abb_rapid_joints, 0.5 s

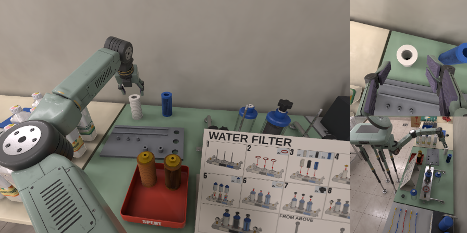R joints -54 101 78 72 96 79 -27, 918 186 180, 49 5 -87, 11 -99 0, 70. Torso joints 601. Base. Camera 243 -1 544, 79 -1 -61, -1 -100 0
MoveAbsJ [-53.8,101.1,77.5,72.5,95.8,78.6,-26.5], vmax, fine, tool0;
g_MoveTo 70.2;
Set_torso [601.2];
Set_base [0.0,0.0,0.0];

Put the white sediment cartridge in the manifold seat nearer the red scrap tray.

MoveAbsJ [-53.3,101.1,78.0,71.7,96.7,77.9,-27.5], vmax, fine, tool0;
Set_base [0.0,-0.1,0.0];
